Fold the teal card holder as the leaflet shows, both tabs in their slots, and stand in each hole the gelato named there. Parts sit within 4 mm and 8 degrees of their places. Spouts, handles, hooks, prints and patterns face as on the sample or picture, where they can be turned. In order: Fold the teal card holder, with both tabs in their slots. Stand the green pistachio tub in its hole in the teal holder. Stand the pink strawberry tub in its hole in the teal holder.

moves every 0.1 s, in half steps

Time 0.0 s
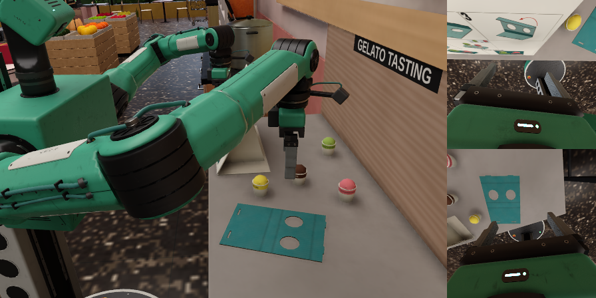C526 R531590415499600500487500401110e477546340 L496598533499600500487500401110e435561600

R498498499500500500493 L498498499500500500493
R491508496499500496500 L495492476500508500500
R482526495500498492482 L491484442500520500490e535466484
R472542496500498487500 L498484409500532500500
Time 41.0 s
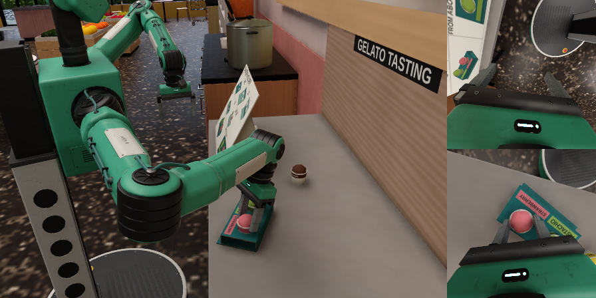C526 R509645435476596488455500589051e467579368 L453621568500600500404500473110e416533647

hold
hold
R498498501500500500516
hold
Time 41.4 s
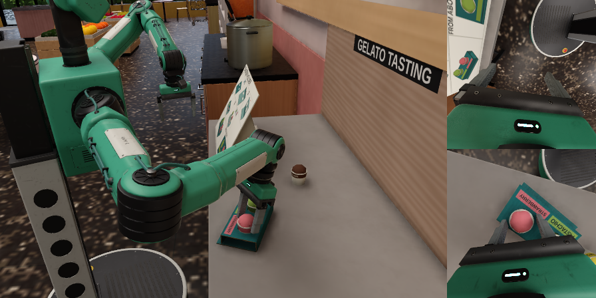C526 R509645435477597488455500589063e467579368 L453620568500600500404500473110e416533647

hold
hold
hold
R498488501
R501478502
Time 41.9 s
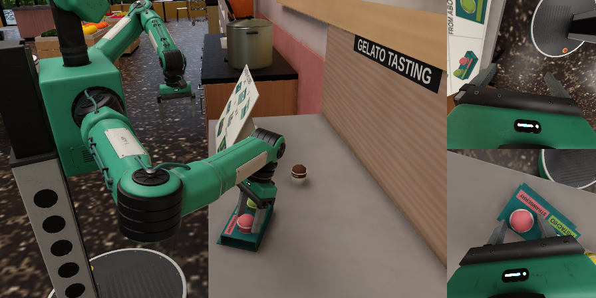C526 R509644435476596488455500589067e467579368 L453620568500600500404500473110e416533647

R504460505
R506440507
R506420507
R506408505
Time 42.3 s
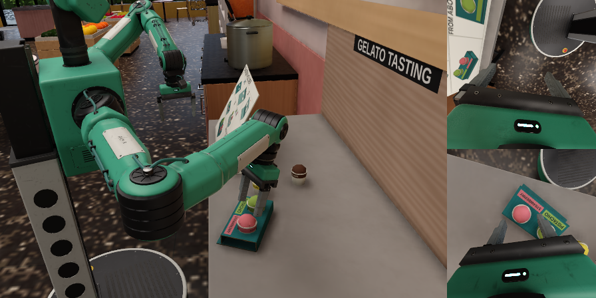C526 R511630436477597489455500589067e467578369 L453620568500600500404500473110e416533647

R506402505
R503406503
R501434504
hold
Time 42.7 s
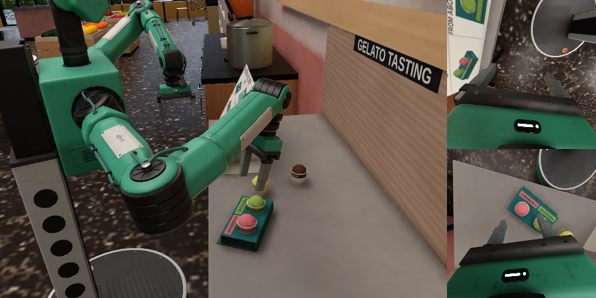C526 R512614437477597488455500589067e470576370 L453620568500600500404500473110e416533647

hold
hold
R498498501
hold
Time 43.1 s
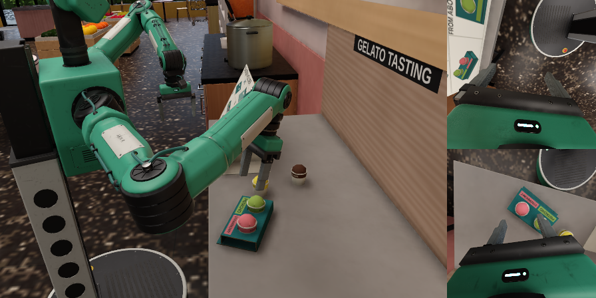C526 R512614437476596488455500589067e470576370 L453620568500600500404500473110e416533647

hold
hold
hold
hold
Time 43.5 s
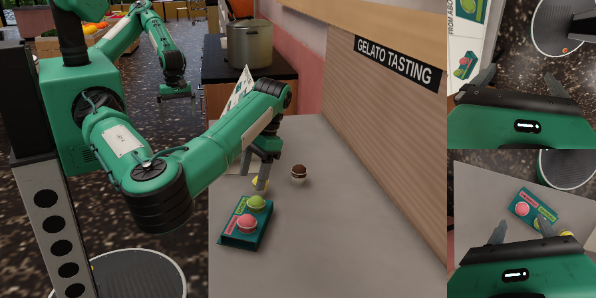C526 R512614437476596488455500589067e470576370 L453620568500600500404500473110e416533647

done
